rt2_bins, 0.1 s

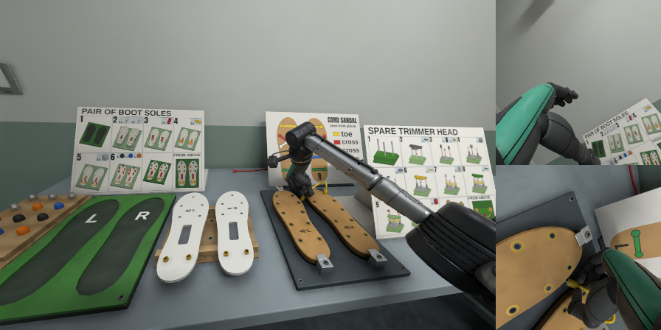R 662 -277 24, -36 -47 -80, 86 15 -48, 2, tips 17 33 107, 19 57 108, 6 43 74, -9 40 66, -21 39 60. L 473 237 454, 76 1 -65, -65 0 -76, 96, tips 15 12 123, 21 -106 124, 4 -106 125, -13 -107 122, -28 -104 102. Base. Head -8 6. Camera 234 -12 329, 91 -14 -39, -13 -99 4

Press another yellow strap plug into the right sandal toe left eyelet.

0 128 128 128 128 128 128 254 128 128 128 128 127 128 128 128 128 128 128 128 128 128 128 128 128 128 128 128 128 0 128 128 128 128 128 128 128 128 128 128 128 128 128 128 128 128 128 128 128 128
